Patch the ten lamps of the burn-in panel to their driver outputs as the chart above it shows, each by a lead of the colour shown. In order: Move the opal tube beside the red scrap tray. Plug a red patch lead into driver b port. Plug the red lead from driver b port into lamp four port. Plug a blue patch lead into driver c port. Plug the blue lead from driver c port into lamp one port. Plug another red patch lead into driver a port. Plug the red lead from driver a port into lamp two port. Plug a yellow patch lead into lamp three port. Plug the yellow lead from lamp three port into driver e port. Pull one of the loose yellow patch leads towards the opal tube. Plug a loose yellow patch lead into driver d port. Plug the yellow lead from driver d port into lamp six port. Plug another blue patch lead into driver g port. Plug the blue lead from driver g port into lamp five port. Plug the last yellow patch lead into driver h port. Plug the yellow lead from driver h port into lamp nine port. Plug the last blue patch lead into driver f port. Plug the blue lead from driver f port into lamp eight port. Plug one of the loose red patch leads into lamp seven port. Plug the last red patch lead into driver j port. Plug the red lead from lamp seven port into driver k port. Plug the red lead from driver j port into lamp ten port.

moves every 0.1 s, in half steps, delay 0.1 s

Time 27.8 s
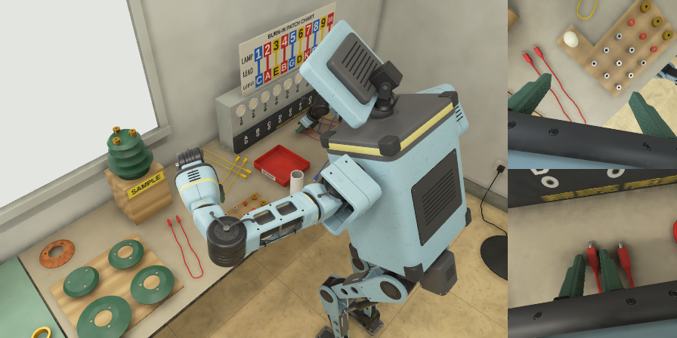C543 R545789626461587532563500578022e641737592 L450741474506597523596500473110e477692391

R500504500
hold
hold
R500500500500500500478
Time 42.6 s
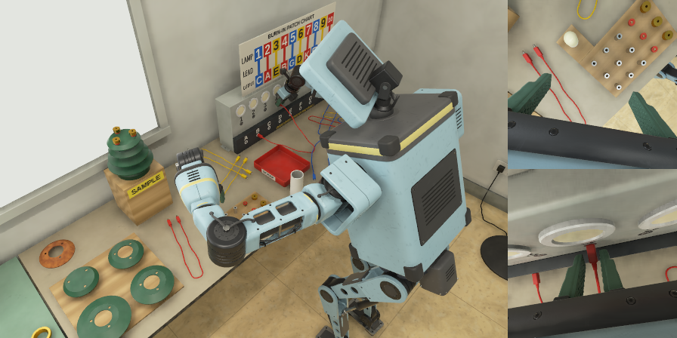C543 R522756636465586536571500570021e612722593 L450741474507597523596500473110e477692391

R542456439498476498500
R538472428498462500500
R529496422500454500500
R521514423498448500500
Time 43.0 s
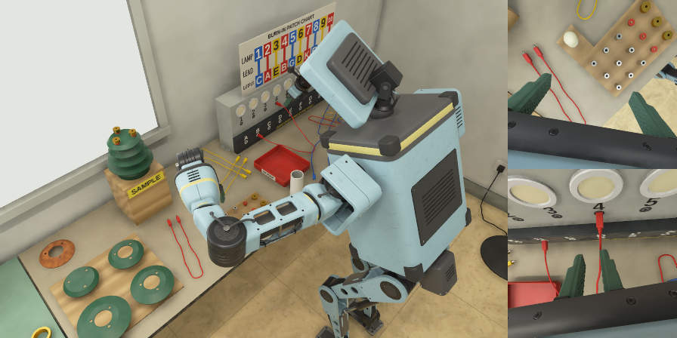C543 R529748624460587530559499581021e624723596 L450741474507597524596500473110e477692391

R516518426498446500500e544510502
R514520427500446500500e538508501
R514522429498446500500
R513522433498444500500
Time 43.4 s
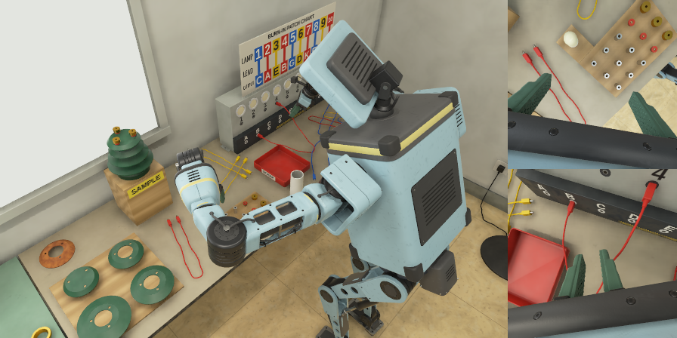C543 R534753606451587510518499598021e634725596 L450741474507597524596500473110e477692391

R515522436500444500500
R515520436500446500500
R516520436498446500500
R516520438498446500500
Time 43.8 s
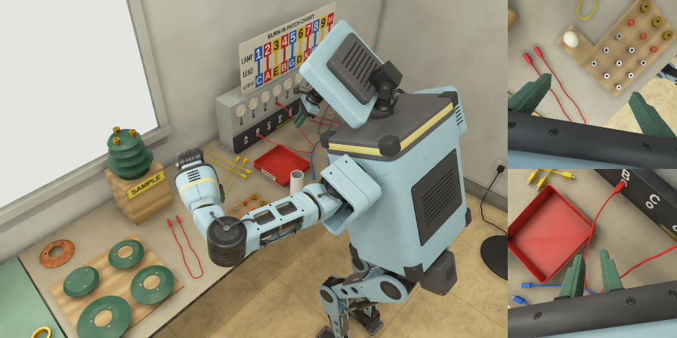C543 R537757593451587491481499598021e638728596 L450741474506597524596500473110e477692391

R516520438500446500500
R518520436500446500500
R518520436498446500500
R518520438498446500500
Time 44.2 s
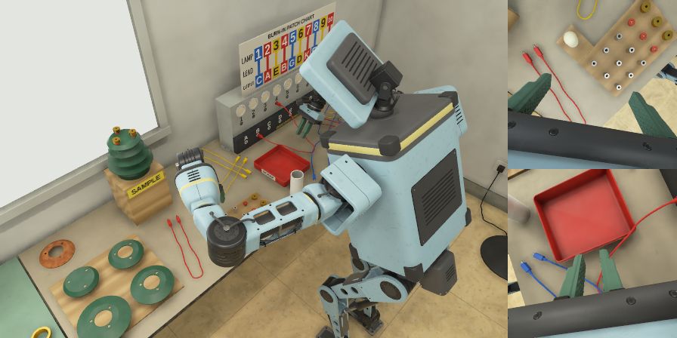C543 R542762578461587470439500579021e639730595 L450741474506597524596500473110e477692391

R520522437500446500500
R521522435500448500500e484506497
R521522433500448500500e480506496
R522524431500448500500
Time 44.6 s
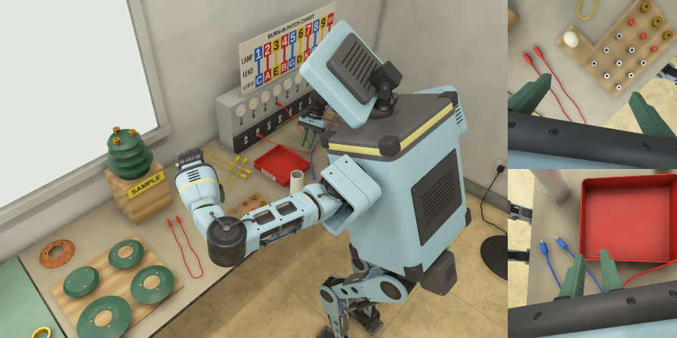C543 R546766564476587456413500549021e636732594 L450741474506597523596500473110e477692391

R524530429500448500500
R523536435500452500500
R519540445500460498500
R514538460500474498500
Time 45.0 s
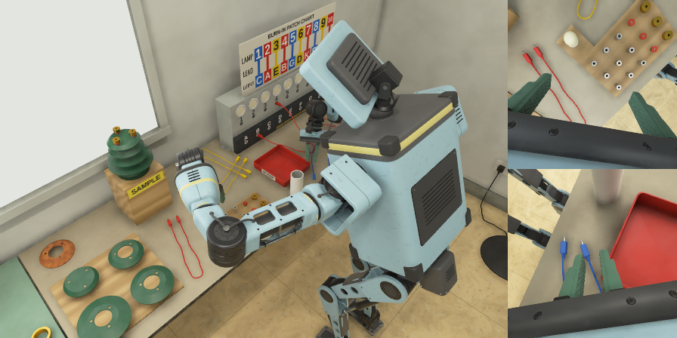C543 R552773549494587450401500513021e630736591 L450741474506597523596500473110e477692391

R508534479500488500500
R503524493
hold
R500502502500500500500
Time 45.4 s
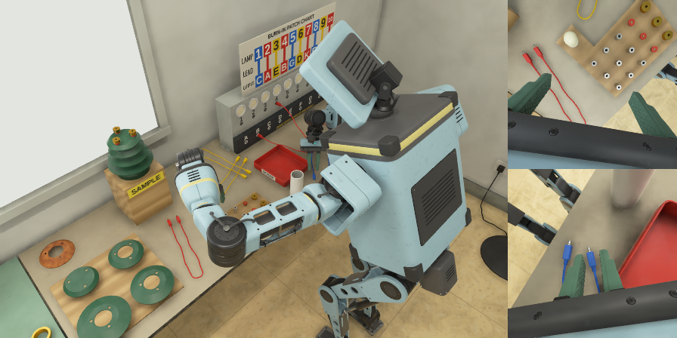C543 R553779545499587450400500504021e629739589 L450741474506597523596500473110e477692391

hold
R500500500
R502510500500498500500
R508526502500496500500
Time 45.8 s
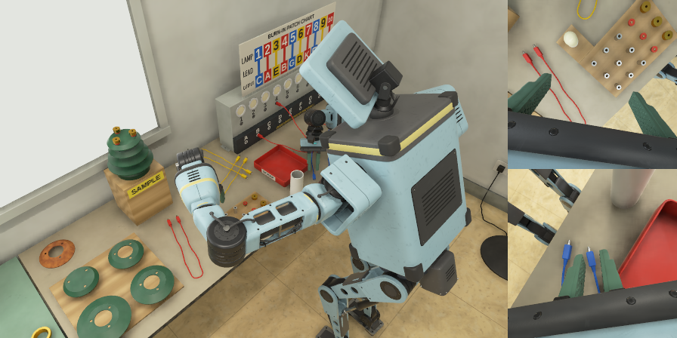C543 R553780545499587450400500503021e629739589 L450741474506597524596500473110e477692391

R509536504500496500500
R506538503500496500500
R502532500
R500522500
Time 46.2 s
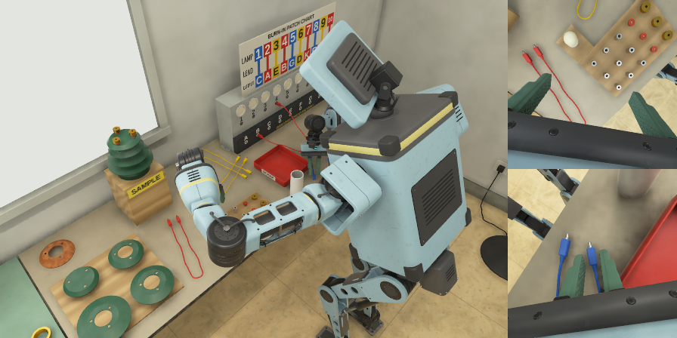C543 R555786545500586450400501500021e630742588 L450741474506597523596500473110e477692391

R500512500
hold
hold
R500500500500500500478
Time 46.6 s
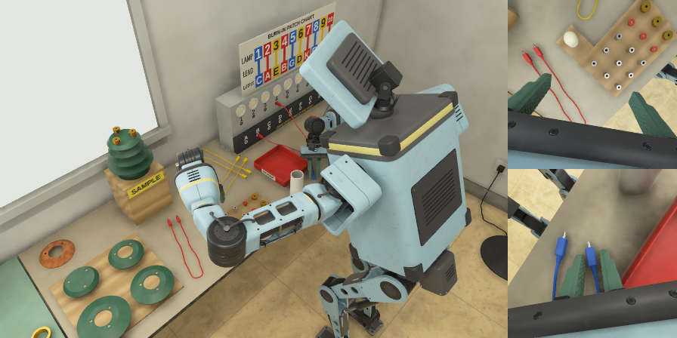C543 R555789545500586450400500500021e630743587 L450741474506597523596500473110e477692391

hold
hold
hold
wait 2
R500476502500504500500
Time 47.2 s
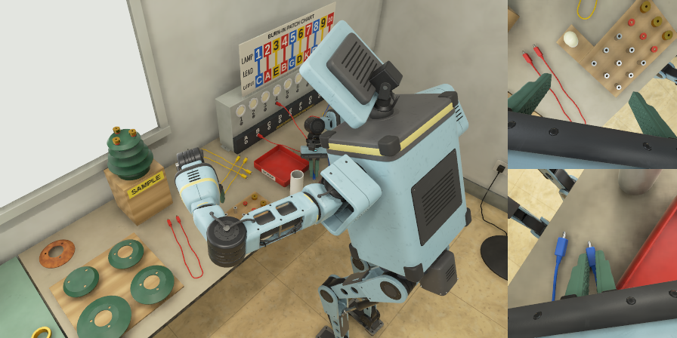C543 R555789545500586450400500500010e630743587 L450741474506597524596500473110e477692391

R497452506500512500500
R486440518500530500500
R478440530498548502500
R471452543498556502500e526478515
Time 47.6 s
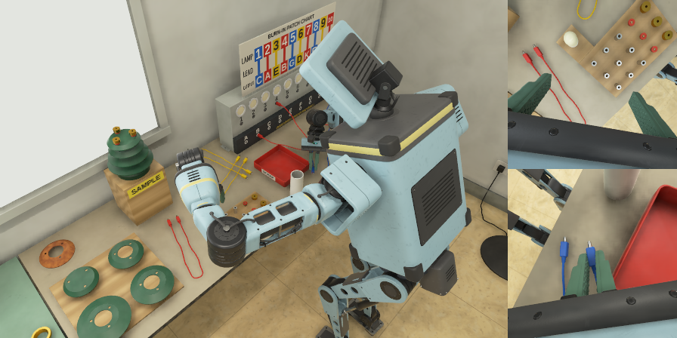C543 R553779548492587451401500517010e632740589 L450741474506597524596500473110e477692391

R468470549498556500500
R467482553500556500500
R467492555500556502500
R469498555500556502500
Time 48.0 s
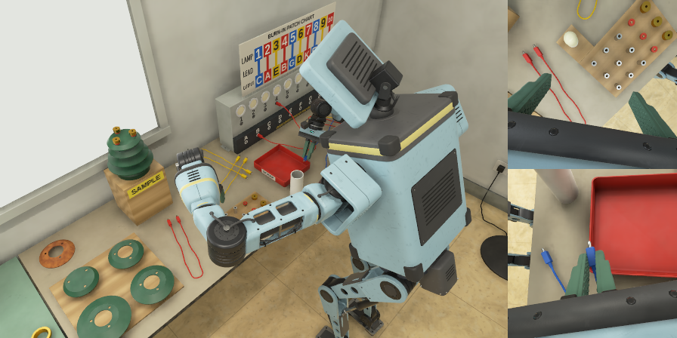C543 R546773559471586458418500557010e636737591 L450741474506597524596500473110e477692391

R469500553500558502500
R470500551500558500500
R472500552500556500500
R474500552500556502500
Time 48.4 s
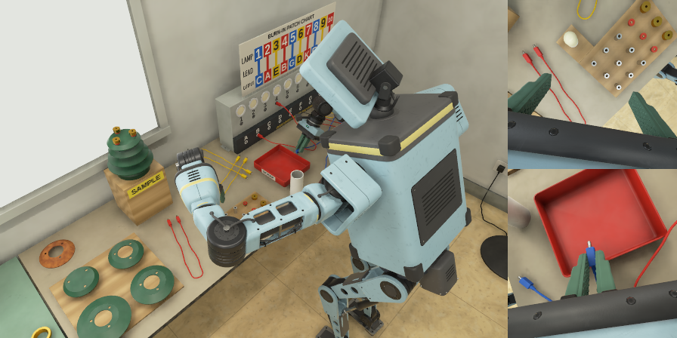C543 R539773570456586474450500586010e639738591 L450741474506597523596500473110e477692391

R474500552500558502500
R474500552500558500500
R473500554500556500500
R475500554500556500500
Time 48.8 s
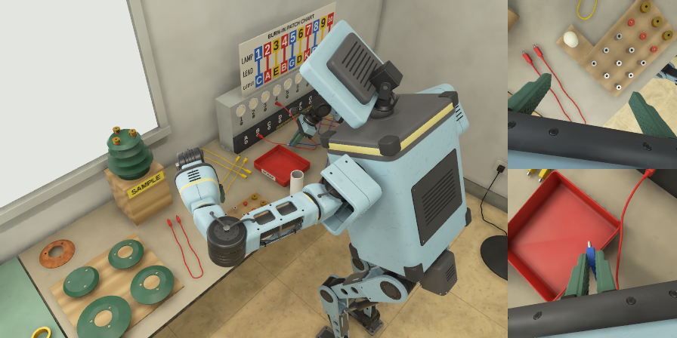C543 R533773580449585492485500599010e637739590 L450741474506597523596500473110e477692391

R475502554502558500500
R475504556502558500500
R472506558500556502500
R470510559500556502500
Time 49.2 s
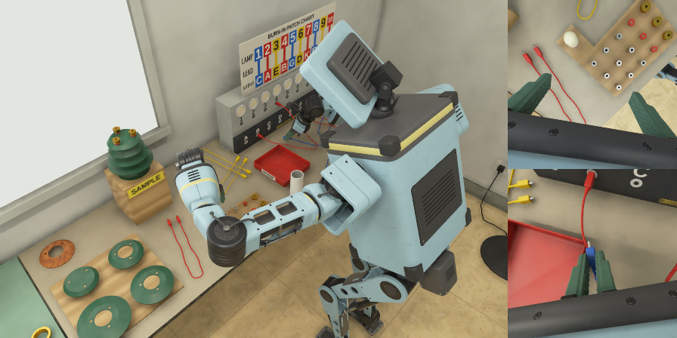C543 R527774593450585515529500596010e630742588 L450741474506597523596500473110e477692391

R469516557502556500500
R470520551502548498500
R473522546502538500500
R477520536500524500500
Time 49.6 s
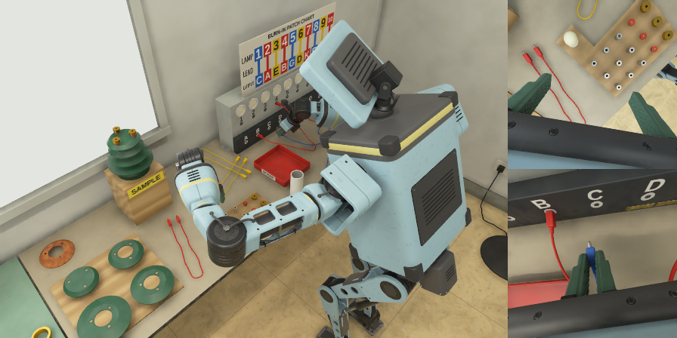C543 R520777606461585535567500574010e618743584 L450741474506597523596500473110e477692391

R481518525500510500500e474492495
R489510512
hold
R500500500500500500500
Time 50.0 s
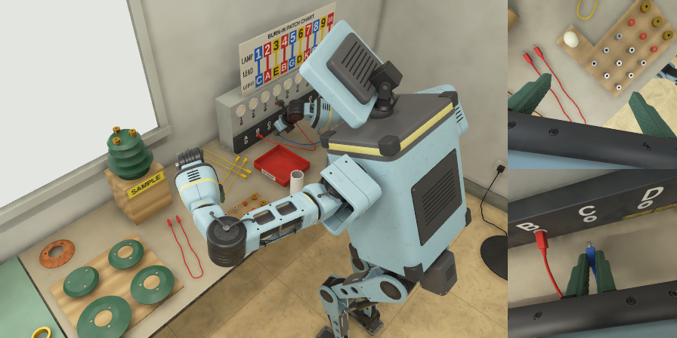C543 R516781611463585538573500569010e612742582 L450741474506597523596500473110e477692391

R500500500
R500500502
R498498512498498498500
R496498522496498497500
R493498523496498497500
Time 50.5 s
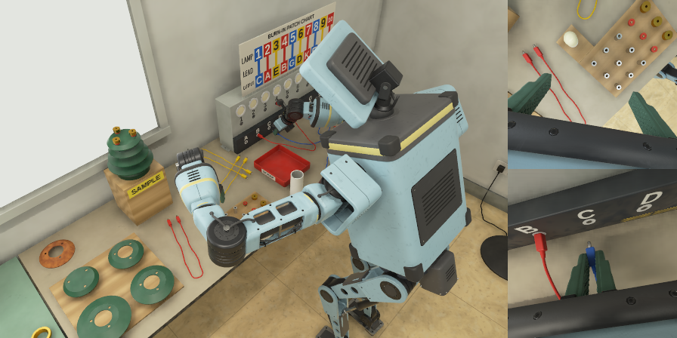C543 R516780613464586538572500569010e612741582 L450741474506597523596500473110e477692391

R490500518
R489500516
R489500514
R489500512
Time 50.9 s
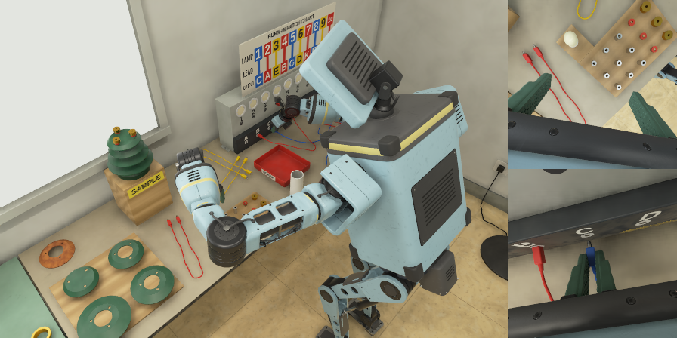C543 R514780617465586536572500570010e609739582 L450741474506597523596500473110e477692391

R488500510
R490500510
R489498512
R489498514
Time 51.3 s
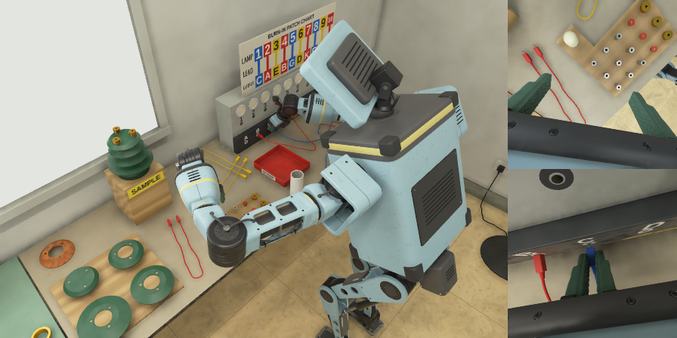C543 R512781619465587536572500570010e606738582 L450741474506597524596500473110e477692391

R489498514
R489498512
hold
hold
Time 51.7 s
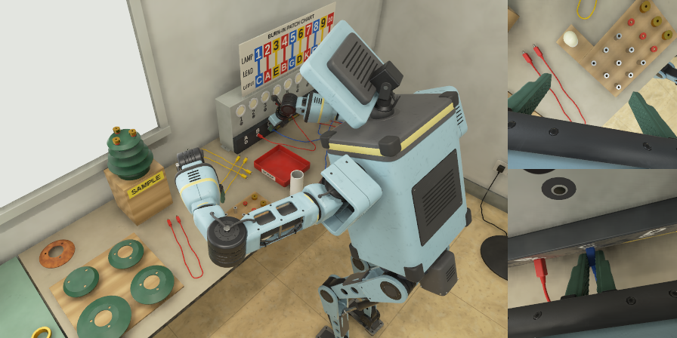C543 R511781620466587535572500570010e604736581 L450741474506597524596500473110e477692391

hold
R500498502
R505498497
hold
R505498497
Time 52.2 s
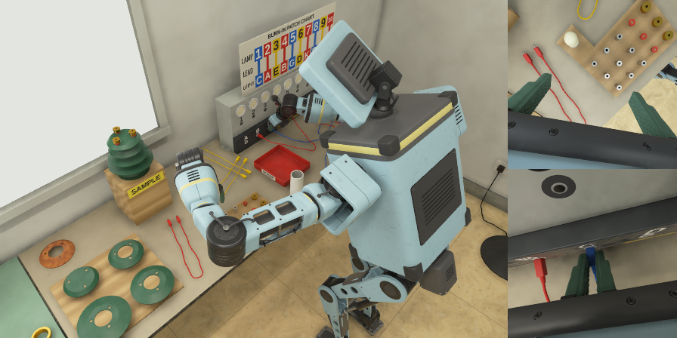C543 R511781620465586536572500570010e605737581 L450742474507597523596500473110e477692391

hold
hold
R500500500500500500500
hold
hold
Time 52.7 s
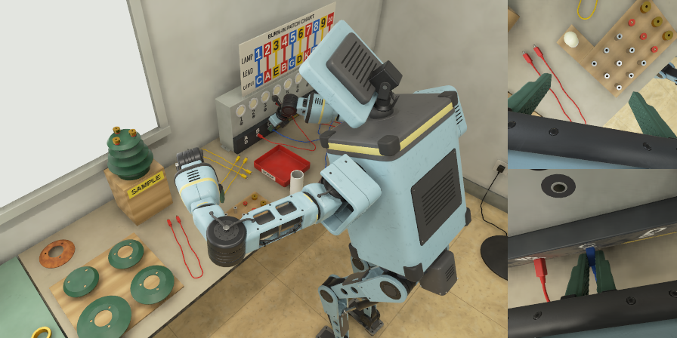C543 R511781620464586536571500570010e605737581 L450741474506597523596500473110e477692391

hold
R502500498500500500514
R502500498500500500511
hold
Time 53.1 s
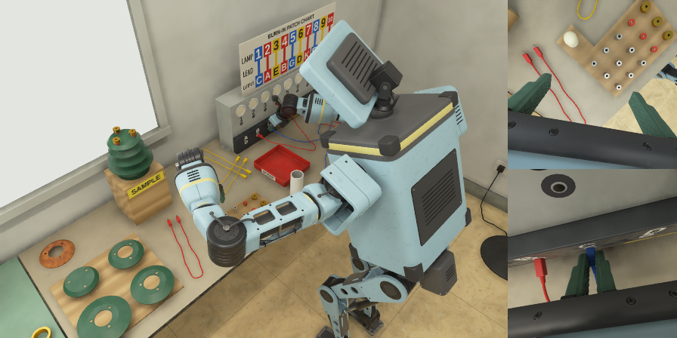C543 R511781620464586536571500570012e605737581 L450741474507597523596500473110e477692391

hold
R500498500
R512486488
R526470472
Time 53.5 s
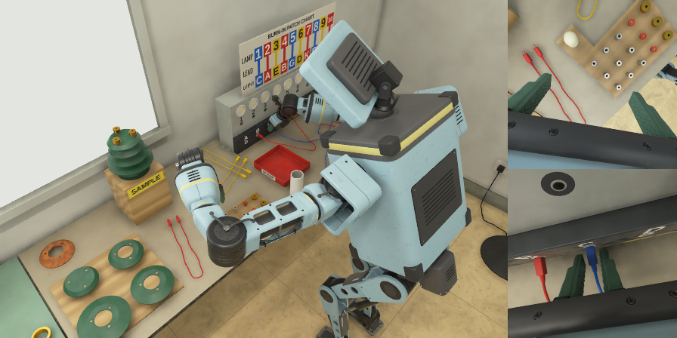C543 R511780619464586536571500570021e605738581 L450741474507597523596500473110e477692391

R539460455500490498500
R548452440498476498500
R550462430498464500500
R547480426500454500500
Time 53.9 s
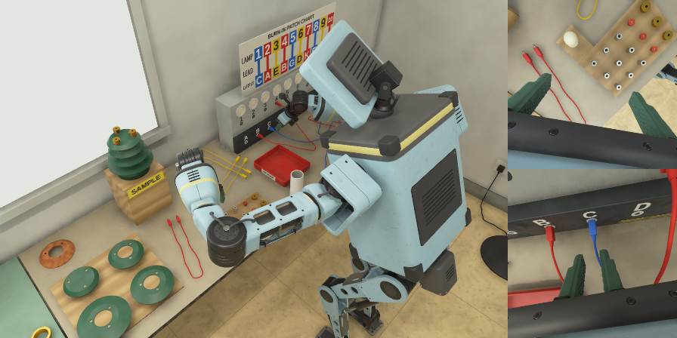C543 R521771609461586532563500578021e615740585 L450741474507597524596500473110e477692391

R543494425500450500500e564502515
R538498428498448500500
R538500430498446500500
R538502432498446498500
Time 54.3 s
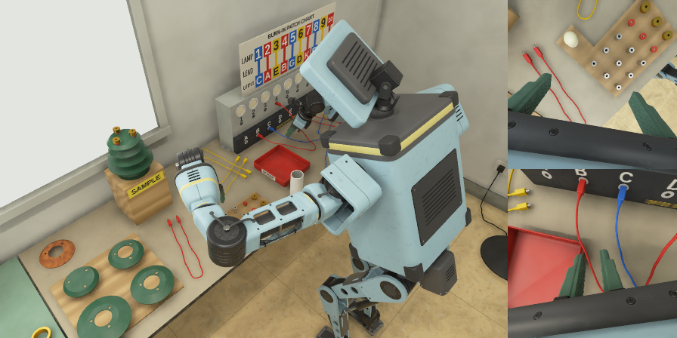C543 R530769593452586515530500596021e630741588 L450741474507597524596500473110e477692391

R537500434498448500500
R537500434498448500500
R537500434500446500500
R537500436500446500500
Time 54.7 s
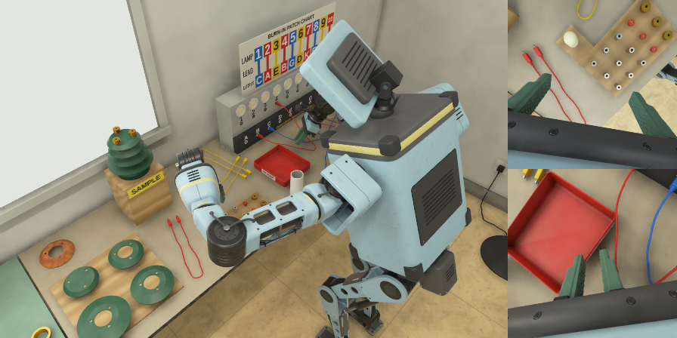C543 R539769578450586495490500600021e640740589 L450741474507597524596500473110e477692391

R539500436498448500500
R539500434498448500500
R542502433500448498500
R544502431500448498500
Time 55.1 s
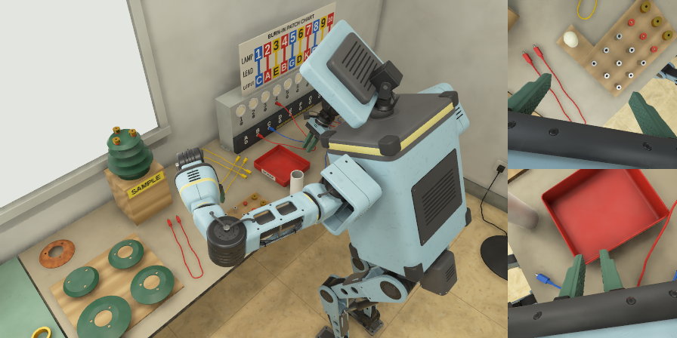C543 R548769564456586476452500588021e645739590 L450741474506597524596500473110e477692391

R546500430500450500500
R549502428498452500500
R546508431498456500500
R540514439500464500500
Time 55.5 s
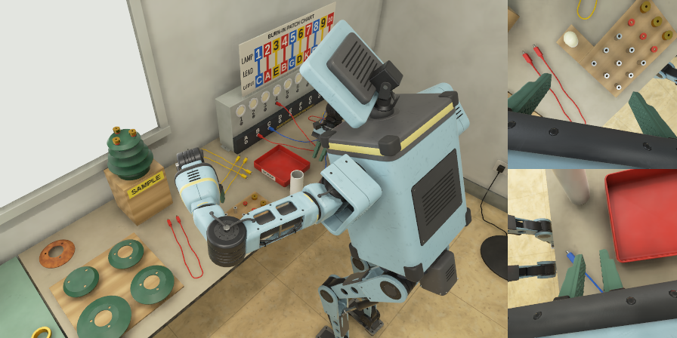C543 R558769548468587461423500564021e648739590 L450741474506597524596500473110e477692391

R529520457500478500500
R517524475500490498500
R508516489
R503506496
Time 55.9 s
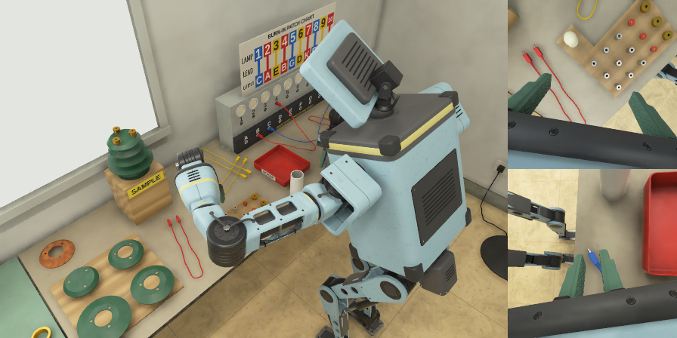C543 R564773540474587457415500552021e649741589 L450741474506597524596500473110e477692391

hold
hold
R500512502500492500500
R500524502500484500500
R500530500500480502500
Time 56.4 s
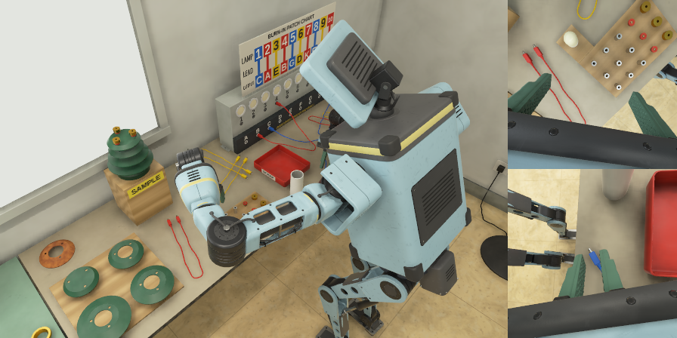C543 R564775540476587457413500550021e649741588 L450741474506597524596500473110e477692391

R500532500500476502500e490502500
R502534500500472500500
R502532502500474500500
R502532500500480500500
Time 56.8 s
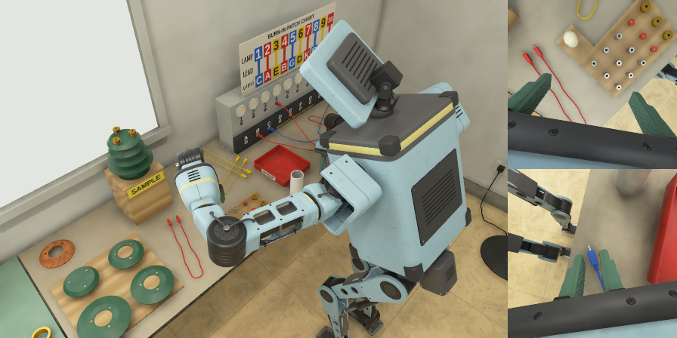C543 R564781540482586453407500536021e647742588 L450741474506597523596500473110e477692391

R502530500500486500500
R502522500
R500514500
R500508500
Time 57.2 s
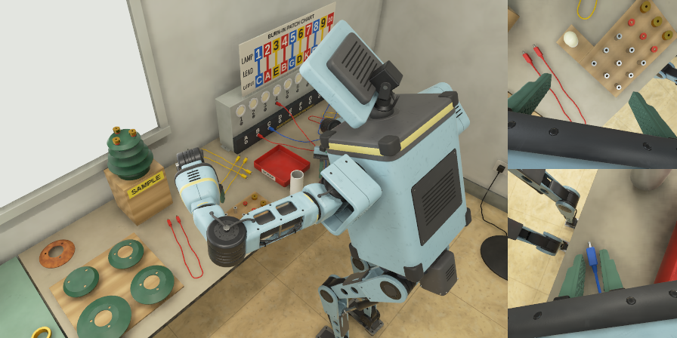C543 R565788540489586451403500522021e645744587 L450741474506597523596500473110e477692391

hold
hold
hold
R500500500500500500478
hold
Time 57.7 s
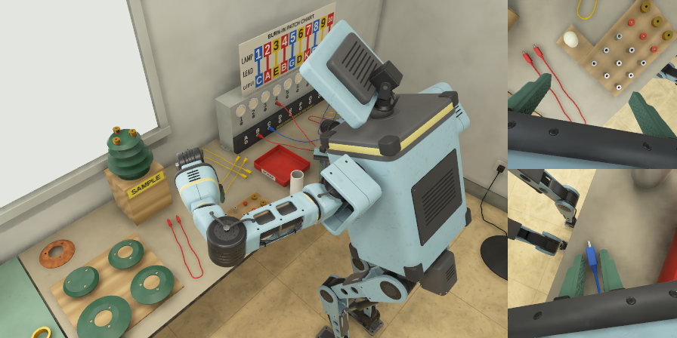C543 R565789540489586451403500523021e645744587 L450741474506597524596500473110e477692391

hold
hold
hold
hold
R498476502500504500500
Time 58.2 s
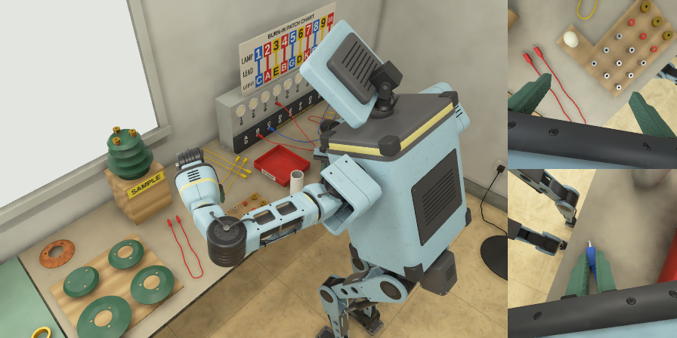C543 R565789540489586451403500523010e645744587 L450741474506597523596500473110e477692391

R491450502500510500500
R475432512500526500500
R457428520500540500500
R442438527500546500500
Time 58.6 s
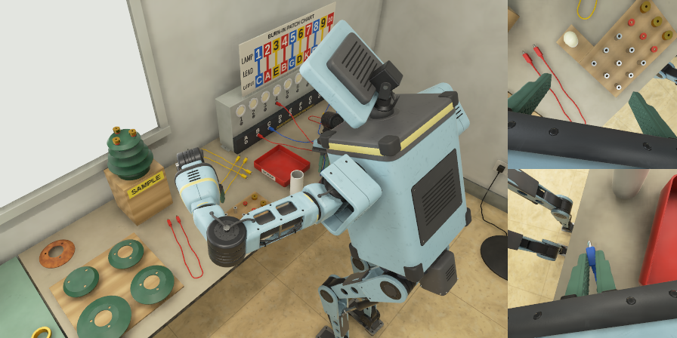C543 R561778542482586453407500536010e645742588 L450741474506597524596500473110e477692391

R432454534498550502500
R428468537498552502500
R430478537500552502500
R432482538500552502500
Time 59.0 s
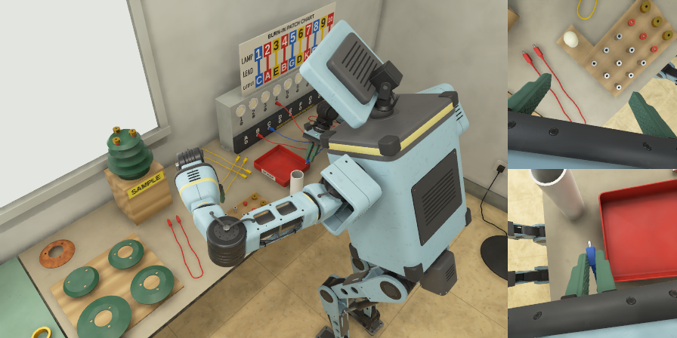C543 R546768549465586463427500569010e638740589 L450741474506597523596500473110e477692391

R434482536500554502500
R436484536500554500500
R436484536500552500500
R438484537500552500500
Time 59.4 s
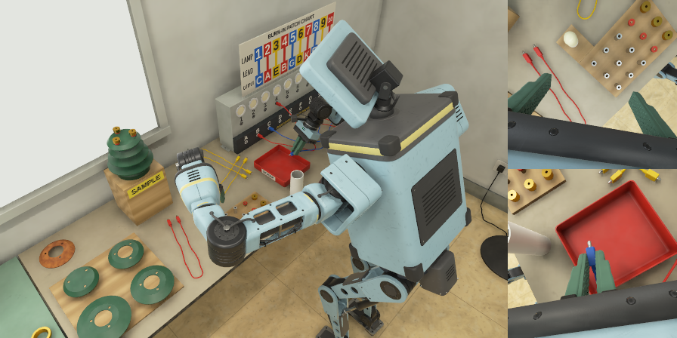C543 R531765557453586479460500592010e629741588 L450741474506597523596500473110e477692391

R438484537502554502500
R440484537502554502500
R440484537500554500500
R437482539500554500500
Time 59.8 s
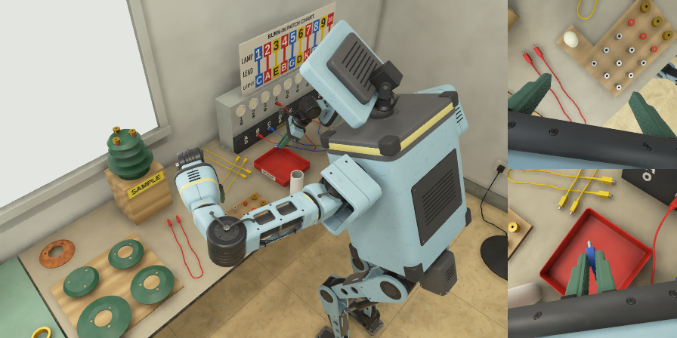C543 R519762564448585497495500600010e618740585 L450741474506597523596500473110e477692391

R437482539502552500500
R437482539502552500500
R437484541502552502500e428472474
R434486546502550502500e426464469
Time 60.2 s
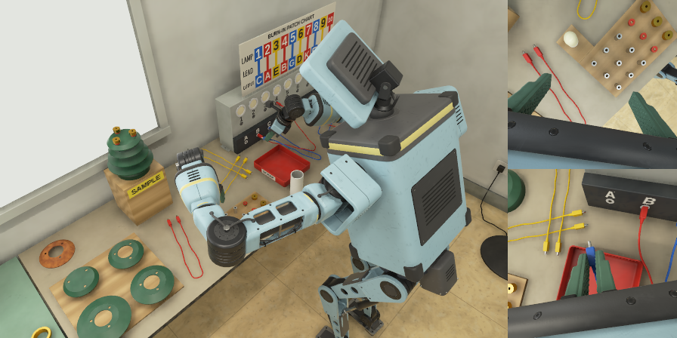C543 R503757574452585521540500592010e602737580 L450741474506597523596500473110e477692391

R433490550500548500500e424460463
R438496549500542500500e430460462
R447504545502534500500
R462504537502520500500
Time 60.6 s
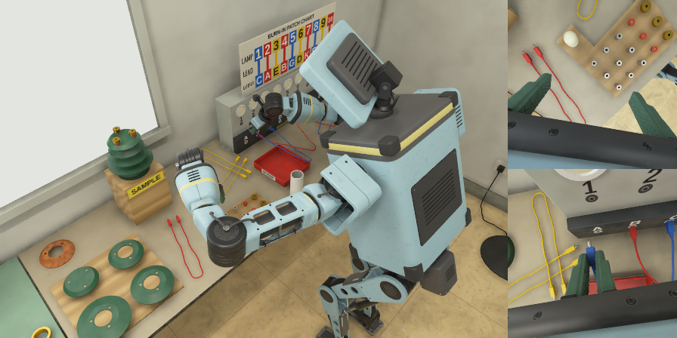C543 R489756585462585536568500573010e586729572 L450742474506597523596500473110e477692391

R474506528502508502500
R489506516
hold
hold
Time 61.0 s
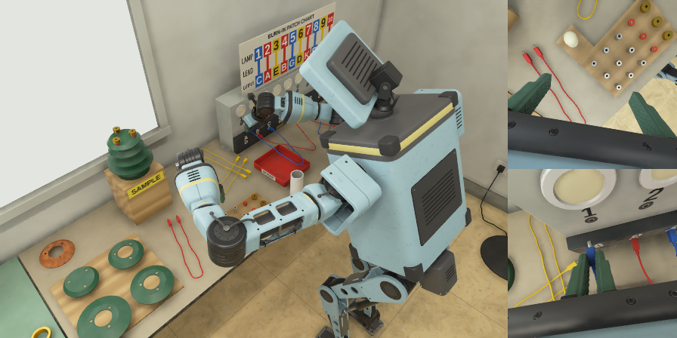C543 R484757589463585539573500568010e580724567 L450741474506597523596500473110e477692391

R500500500
R500500502
R498500510498498498500
R498500520496496497500
R495500524496498497500
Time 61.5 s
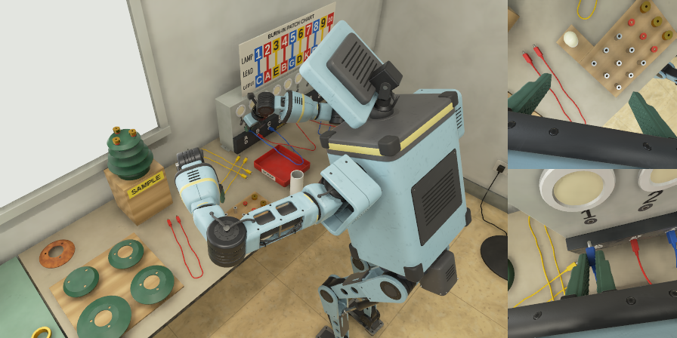C543 R484757590464585538572500569010e580724567 L450741474506597523596500473110e477692391

R492500521
R489498514
R489500512
R489500512
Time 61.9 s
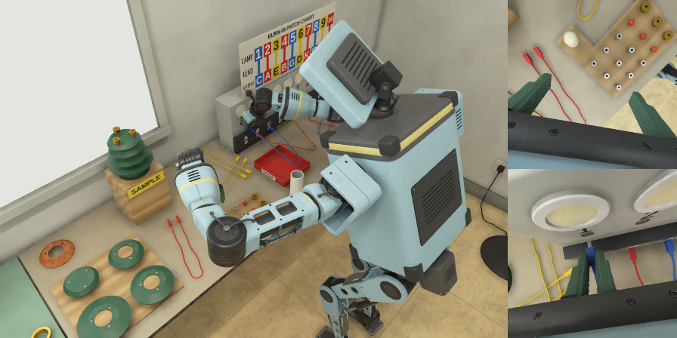C543 R482757595465586537572500570010e578720567 L450741474506597523596500473110e477692391

R489500512
R488500510
R489500512
R489500514
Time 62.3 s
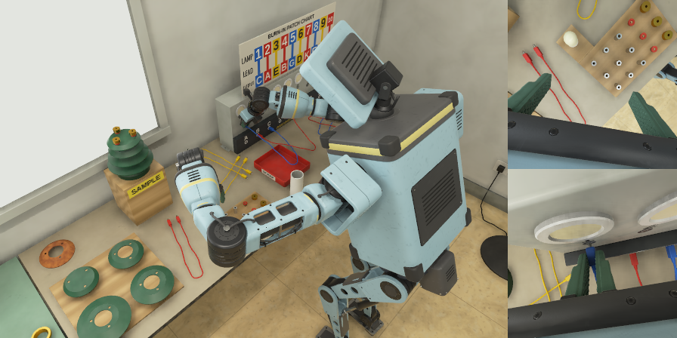C543 R480757597465586536572500570010e575717564 L450741474506597524596500473110e477692391

R487500516
hold
hold
hold
